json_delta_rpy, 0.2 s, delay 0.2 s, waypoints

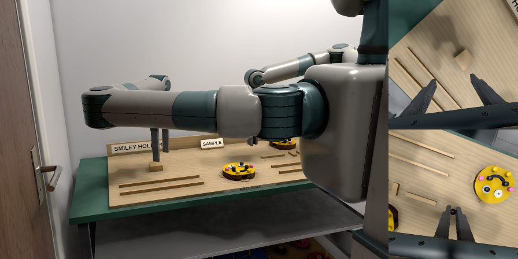R 591 -10 922, 1 -1 -100, -11 99 -1, 14. L 602 373 918, 0 0 -100, 82 -57 0, 90. Base. Camera -504 631 1334, 91 -32 -28, -34 -94 -1

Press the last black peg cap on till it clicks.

{"right": {"position": {"x": -42.2, "y": 72.6, "z": 0.0}, "rotation": {"roll": 0.3, "pitch": 0.4, "yaw": 2.0}, "grip": 0.00}, "left": {"position": {"x": 0.0, "y": 0.1, "z": 0.0}, "rotation": {"roll": 0.2, "pitch": -0.2, "yaw": 0.1}}, "base": {"forward": 0.0, "left": -0.1, "turn_left": 0.0}}
